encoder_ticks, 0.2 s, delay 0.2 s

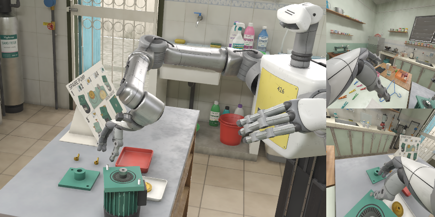R joints 93 33 -85 86 -118 103 -30, 667 -74 192, 32 6 -95, 27 -96 3, 52, tips 13 16 134, 26 85 136, 7 85 135, -11 44 71. L joints 13 63 56 122 -96 90 -125, 434 415 489, 53 -58 -62, -84 -43 -32, 104, tips 9 10 133, 25 -112 135, 7 -113 135, -11 -113 131. Torso joints 736. Base. Camera 855 1054 818, -29 -88 -38, -96 29 6
3108,2422,1081,3030,708,3222,1710,52,13,16,134,26,85,136,7,85,135,-11,44,71,2193,2766,2689,3441,951,3073,629,104,9,10,133,25,-112,135,7,-113,135,-11,-113,131,736,0,0,2048

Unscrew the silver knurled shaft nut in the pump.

3220,2259,986,2703,1068,3319,1735,52,13,16,134,26,85,136,7,85,135,-11,44,71,2196,2770,2687,3440,953,3073,633,104,9,10,133,25,-112,135,7,-113,135,-11,-113,131,734,0,0,2048
